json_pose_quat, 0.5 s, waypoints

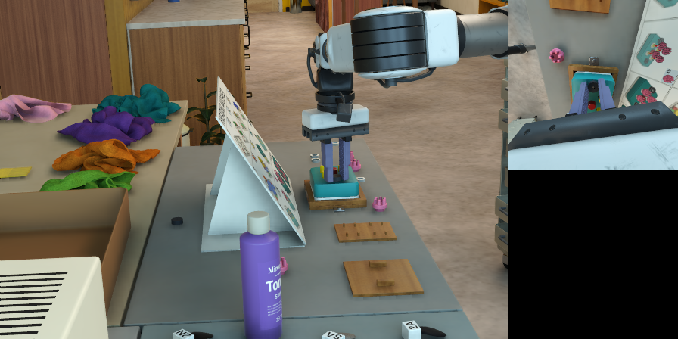R 532 -247 59, 0 0 -100, 100 7 0, 19. Base. Camera 1008 1080 497, -23 -93 -29, -97 25 -4
{"arm": {"position": [0.532, -0.247, 0.059], "rotation": [0.001, -0.683, -0.731, 0.000], "gripper": 0.019}, "base": [0.000, 0.000, 0.000]}

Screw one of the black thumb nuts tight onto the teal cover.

{"arm": {"position": [0.533, -0.247, 0.060], "rotation": [-0.002, -0.248, -0.969, 0.004], "gripper": 0.034}}
